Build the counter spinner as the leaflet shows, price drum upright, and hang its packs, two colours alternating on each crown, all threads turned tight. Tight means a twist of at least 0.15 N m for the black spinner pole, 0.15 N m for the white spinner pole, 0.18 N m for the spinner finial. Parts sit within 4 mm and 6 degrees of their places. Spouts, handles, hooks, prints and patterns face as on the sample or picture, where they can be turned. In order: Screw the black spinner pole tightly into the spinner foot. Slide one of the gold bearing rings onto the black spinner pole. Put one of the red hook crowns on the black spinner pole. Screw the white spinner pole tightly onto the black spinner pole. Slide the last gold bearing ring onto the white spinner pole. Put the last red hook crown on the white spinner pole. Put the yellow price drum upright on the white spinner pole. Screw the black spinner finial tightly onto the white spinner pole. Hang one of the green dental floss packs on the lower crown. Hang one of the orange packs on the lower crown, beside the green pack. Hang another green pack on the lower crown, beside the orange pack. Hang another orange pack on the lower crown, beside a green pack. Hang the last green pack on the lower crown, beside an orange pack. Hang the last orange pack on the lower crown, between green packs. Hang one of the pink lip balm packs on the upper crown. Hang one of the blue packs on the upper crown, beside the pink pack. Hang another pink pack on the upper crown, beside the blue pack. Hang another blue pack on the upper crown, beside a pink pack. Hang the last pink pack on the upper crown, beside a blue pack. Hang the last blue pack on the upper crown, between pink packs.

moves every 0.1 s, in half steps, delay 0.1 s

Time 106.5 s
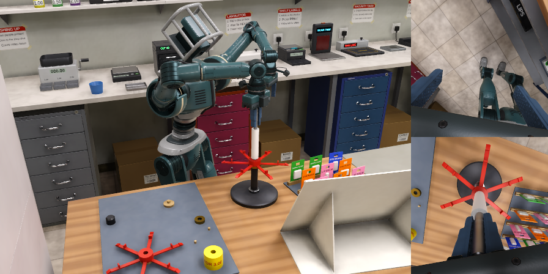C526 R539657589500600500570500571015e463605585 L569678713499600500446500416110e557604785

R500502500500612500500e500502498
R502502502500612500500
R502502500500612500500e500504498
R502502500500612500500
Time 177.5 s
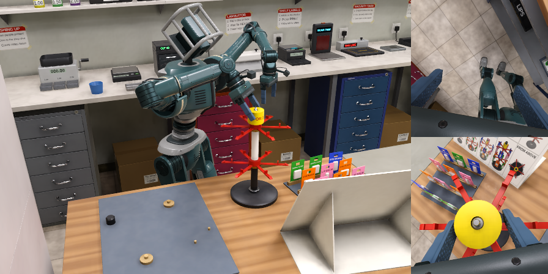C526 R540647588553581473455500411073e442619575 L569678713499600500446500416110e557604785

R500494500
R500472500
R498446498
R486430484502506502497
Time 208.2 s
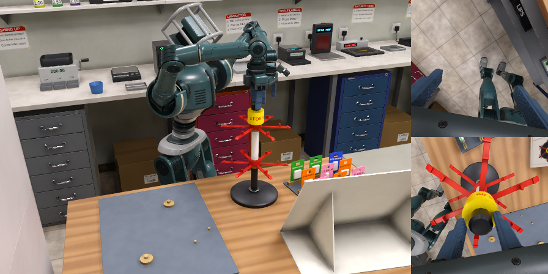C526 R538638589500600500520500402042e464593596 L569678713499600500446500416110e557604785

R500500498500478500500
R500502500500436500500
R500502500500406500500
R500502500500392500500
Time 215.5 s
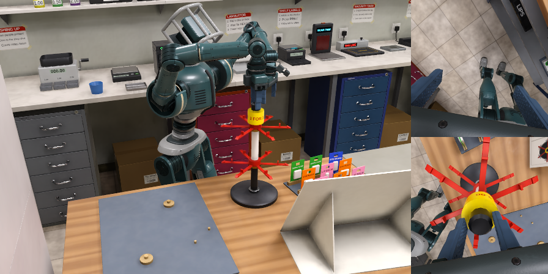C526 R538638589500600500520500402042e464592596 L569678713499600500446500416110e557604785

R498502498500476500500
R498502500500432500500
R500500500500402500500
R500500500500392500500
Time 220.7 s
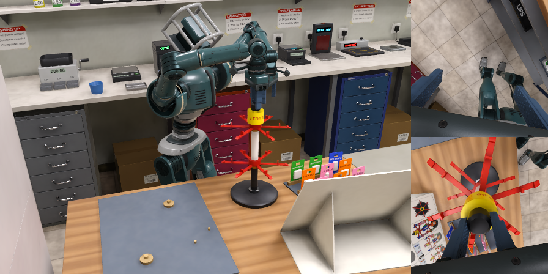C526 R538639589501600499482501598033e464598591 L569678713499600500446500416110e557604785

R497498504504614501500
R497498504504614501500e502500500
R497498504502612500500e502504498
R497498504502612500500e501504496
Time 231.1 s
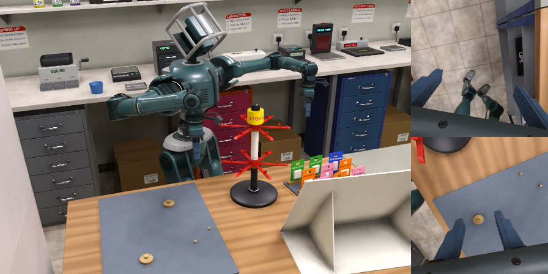C526 R481675568500600500510500401046e411635587 L618693706500600500483500401110e587645776

R500500500 B506530446
B507532442
B507534438
B508536434
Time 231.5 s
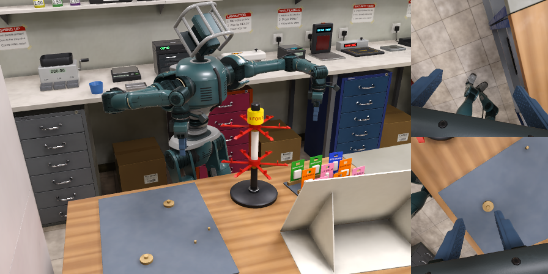C526 R468676576500600500494500400046e402636606 L626693690500600500467500406110e606645765

B508537433
B508538431
B508538432
B508538432
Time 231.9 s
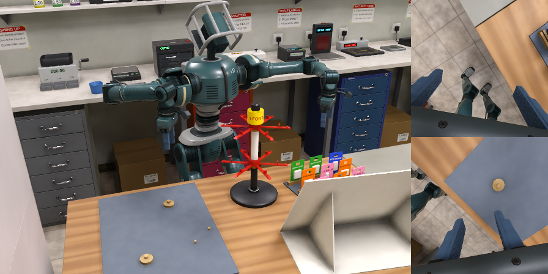C526 R454676590500600500474500404046e396636632 L632693670500600500448500414110e628645747

B508537433
L500500500 B508536435
B507534438
B506532442
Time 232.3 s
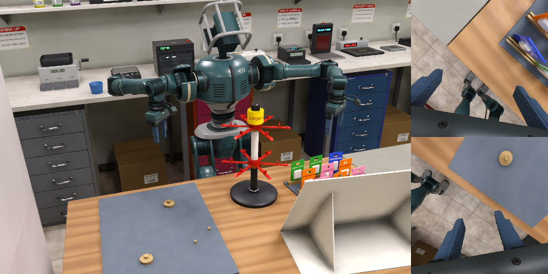C526 R444676605500600500455500411046e395636658 L634693649500600500433500426110e645645725

R500500500 B506529447
B506527452
B505524457
B503520464
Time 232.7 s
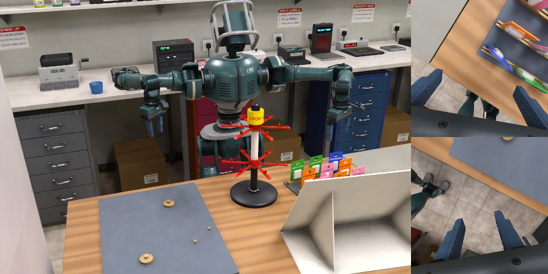C526 R438676619500600500442500419046e399636680 L633693632500600500422500438110e656645705

B502516471
B502512478
B502508486
B501503494
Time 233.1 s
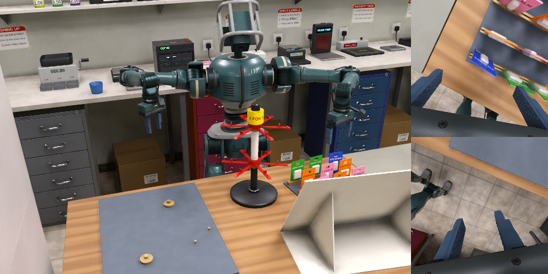C526 R436675626500600500435500424046e402635691 L631693624500600500417500444110e660645693

hold
hold
hold
hold
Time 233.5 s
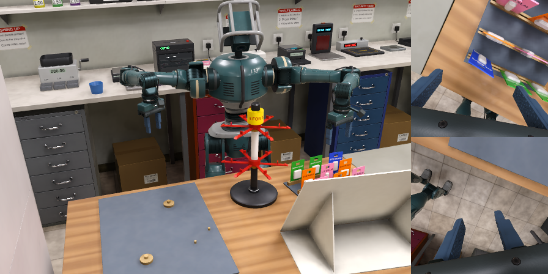C526 R436676627500600500435500424046e402635693 L630693623500600500417500445110e661645691

L481504491494502497494
L458506482487506492485
L435508473480508487500
L426510468476510485489
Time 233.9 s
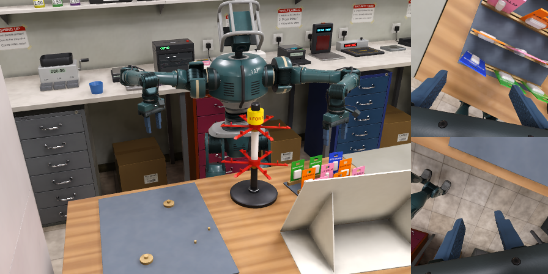C526 R436676627500600500435500424046e402635693 L625694621504600493415500447095e660645690

L420512463474510484500
L416512462474510486490
L414512464474510486500
L416510464474510486496
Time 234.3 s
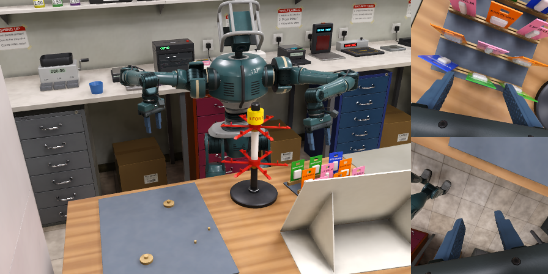C526 R436676627500600500435500424046e402635693 L607697613513596474412500453076e655645680

L418510465473512488500e455502445
L424512467475510489500e458498452
L443516476479508491500e461504460
L462518485487506494500
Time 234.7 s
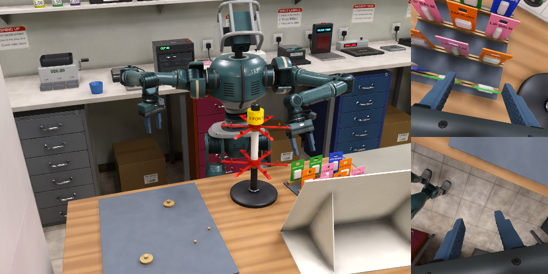C526 R436676627500600500435500424046e402636693 L590699606519588456408500460073e646646669

L483514492
L494506497498500500500
hold
hold
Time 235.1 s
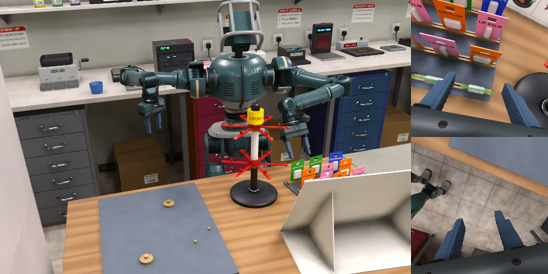C526 R436676627500600500435500424046e402635693 L587702605520585452408500461073e642647665

L496518501
L494536503
L494548501
L498548500
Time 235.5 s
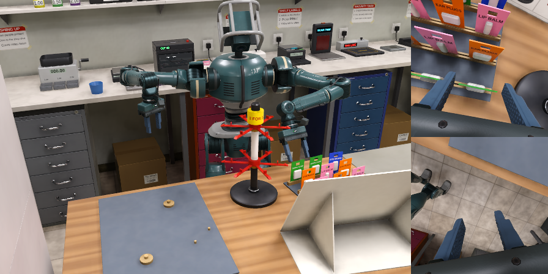C526 R436676627500600500435500424046e402635693 L586706605520585452408500461073e641649665

L500542500
L502528500
L500514500
hold
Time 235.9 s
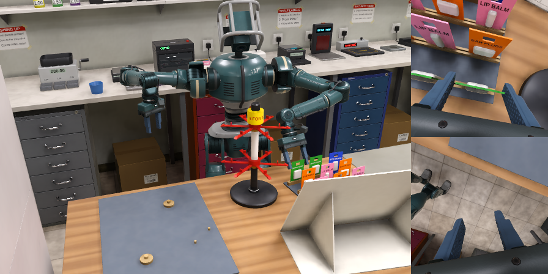C526 R436676627500600500435500424046e402635693 L586714605520585452408500461073e640653664

hold
L500500500500500500497
L500500500500500500496
hold
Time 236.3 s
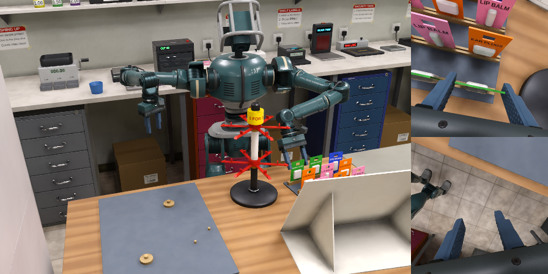C526 R436676627500600500435500424046e402635693 L586714605520585452408500461069e640653664

L500500500500500500497
hold
L500500500500500500497
hold
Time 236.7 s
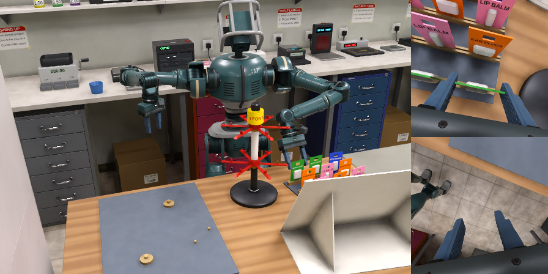C526 R436676627500600500435500424046e402635693 L586714605520585452408500461063e640653664

L500500500500500500497
hold
hold
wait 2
L500474500
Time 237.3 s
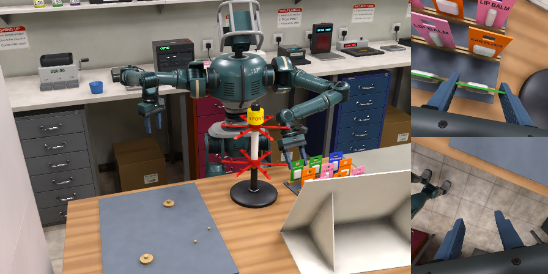C526 R436676627500600500435500424046e402635693 L586714605520585452408500461062e640653664

L500450502500502500500
L497442504500506500500
L491450505500512500500
L483470508500522500500
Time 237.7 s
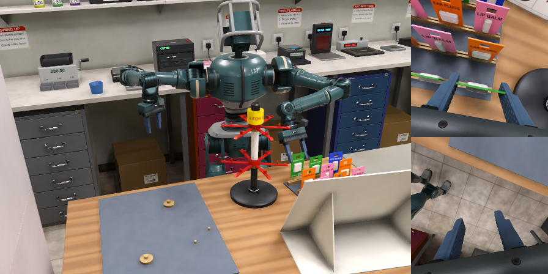C526 R436676627500600500435500424046e402635693 L585705605519585451407500464062e641649665

L476492511500532500500
L474502513500536500500
L472504514500538500500
L472504514502536500500
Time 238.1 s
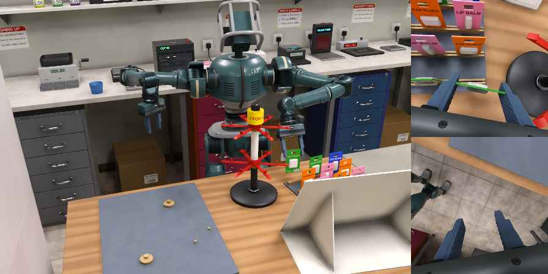C526 R436676627500600500435500424046e402635693 L580703608507585448401500487062e644648667

L472504514502536500500
L472504516500538500500
L474504517500538500500
L474504517500538500500
